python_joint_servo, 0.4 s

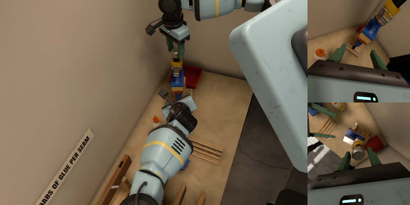R joints 138 19 -124 51 124 -88 131, 641 -235 315, -1 -1 -100, 96 -29 -1, 50. L joints 106 14 -98 92 41 -37 74, 574 -125 188, 53 -64 -56, -60 -75 29, 74. Torso joints 443. Base. Camera 238 327 903, 45 -43 -78, -80 -58 -13
right.servo_j([2.405, 0.326, -2.166, 0.891, 2.162, -1.534, 2.292])
right.gripper.move(0.050)
left.servo_j([1.846, 0.236, -1.705, 1.608, 0.714, -0.640, 1.285])
left.gripper.move(0.074)
torso.move(0.443)
base.move(0.000, 0.000, 0.000)

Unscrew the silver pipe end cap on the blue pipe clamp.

right.servo_j([2.391, 0.332, -2.130, 0.887, 2.131, -1.549, 2.126])
right.gripper.move(0.026)
left.servo_j([1.764, 0.227, -1.681, 1.491, 0.408, -0.304, 1.095])
